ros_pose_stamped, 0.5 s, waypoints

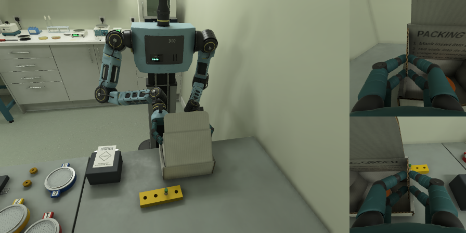R 512 -45 944, 91 3 -42, 2 -100 -2, 2, tips 18 -8 130, 19 10 131, -19 10 131, -19 -8 131. L 507 145 919, 99 8 -10, 8 -100 2, 0, tips 18 5 130, 19 -7 130, -19 -7 131, -19 5 130. Base. Camera 1041 -94 1469, -78 14 -60, 15 99 4
right_pose: {position: {x: 0.5125, y: -0.0447, z: 0.9436}, orientation: {x: -0.843, y: -0.005, z: -0.537, w: 0.014}}
right_gripper: {position: 0.0021}
right_thumb: {thumb_x: 0.0182, thumb_y: -0.0084, thumb_z: 0.1300}
right_index: {index_x: 0.0186, index_y: 0.0098, index_z: 0.1312}
right_middle: {middle_x: -0.0186, middle_y: 0.0105, middle_z: 0.1312}
right_ring: {ring_x: -0.0186, ring_y: -0.0076, ring_z: 0.1305}
left_pose: {position: {x: 0.5066, y: 0.1454, z: 0.9193}, orientation: {x: -0.742, y: -0.036, z: -0.669, w: 0.022}}
left_gripper: {position: 0.0000}
left_thumb: {thumb_x: 0.0184, thumb_y: 0.0051, thumb_z: 0.1301}
left_index: {index_x: 0.0186, index_y: -0.0069, index_z: 0.1301}
left_middle: {middle_x: -0.0186, middle_y: -0.0071, middle_z: 0.1305}
left_ring: {ring_x: -0.0186, ring_y: 0.0048, ring_z: 0.1301}
base: {forward: 0.0000, left: 0.0000, turn_left: 0.000}

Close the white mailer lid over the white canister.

right_pose: {position: {x: 0.4790, y: -0.0493, z: 0.9715}, orientation: {x: -0.860, y: -0.075, z: -0.504, w: 0.023}}
right_gripper: {position: 0.0557}
right_thumb: {thumb_x: 0.0182, thumb_y: -0.0369, thumb_z: 0.1303}
right_index: {index_x: 0.0186, index_y: 0.0375, index_z: 0.1306}
right_middle: {middle_x: -0.0186, middle_y: 0.0373, middle_z: 0.1306}
right_ring: {ring_x: -0.0186, ring_y: -0.0365, ring_z: 0.1307}
left_pose: {position: {x: 0.5061, y: 0.1454, z: 0.9197}, orientation: {x: -0.742, y: -0.036, z: -0.669, w: 0.021}}
left_thumb: {thumb_x: 0.0184, thumb_y: -0.0228, thumb_z: 0.1107}
left_index: {index_x: 0.0186, index_y: 0.0313, index_z: 0.0967}
left_middle: {middle_x: -0.0186, middle_y: 0.0328, middle_z: 0.0947}
left_ring: {ring_x: -0.0186, ring_y: -0.0324, ring_z: 0.0980}
